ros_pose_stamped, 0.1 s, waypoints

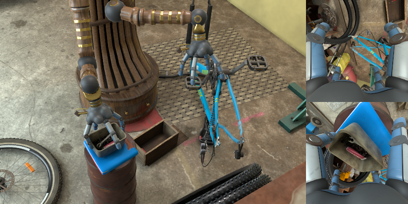R 735 -406 577, 41 5 -91, -11 99 0, 148, tips 0 -85 179, 129 0 171, -1 83 179, -116 0 177. L 719 131 743, 40 -7 -91, -78 -54 -30, 195, tips 0 110 179, 110 0 179, 0 -110 179, -110 0 179. Camera 1664 -753 1846, -58 37 -72, 51 86 4
right_pose: {position: {x: 0.7347, y: -0.4062, z: 0.5775}, orientation: {x: -0.054, y: 0.977, z: 0.012, w: 0.208}}
right_gripper: {position: 0.1485}
right_thumb: {thumb_x: 0.0000, thumb_y: -0.0853, thumb_z: 0.1792}
right_index: {index_x: 0.1294, index_y: -0.0002, index_z: 0.1708}
right_middle: {middle_x: -0.0007, middle_y: 0.0827, middle_z: 0.1789}
right_ring: {ring_x: -0.1157, ring_y: 0.0000, ring_z: 0.1769}
left_pose: {position: {x: 0.7189, y: 0.1313, z: 0.7433}, orientation: {x: -0.856, y: 0.473, z: -0.197, w: 0.065}}
left_gripper: {position: 0.1954}
left_thumb: {thumb_x: 0.0000, thumb_y: 0.1098, thumb_z: 0.1788}
left_index: {index_x: 0.1098, index_y: 0.0000, index_z: 0.1788}
left_middle: {middle_x: 0.0000, middle_y: -0.1098, middle_z: 0.1788}
left_ring: {ring_x: -0.1098, ring_y: 0.0000, ring_z: 0.1788}

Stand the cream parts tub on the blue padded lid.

right_pose: {position: {x: 0.7347, y: -0.4056, z: 0.5754}, orientation: {x: -0.054, y: 0.977, z: 0.009, w: 0.208}}
right_gripper: {position: 0.1342}
right_thumb: {thumb_x: 0.0000, thumb_y: -0.0698, thumb_z: 0.1787}
right_index: {index_x: 0.1296, index_y: -0.0002, index_z: 0.1710}
right_middle: {middle_x: -0.0012, middle_y: 0.0607, middle_z: 0.1774}
right_ring: {ring_x: -0.1161, ring_y: 0.0000, ring_z: 0.1769}
left_pose: {position: {x: 0.7191, y: 0.1314, z: 0.7431}, orientation: {x: -0.856, y: 0.473, z: -0.197, w: 0.065}}
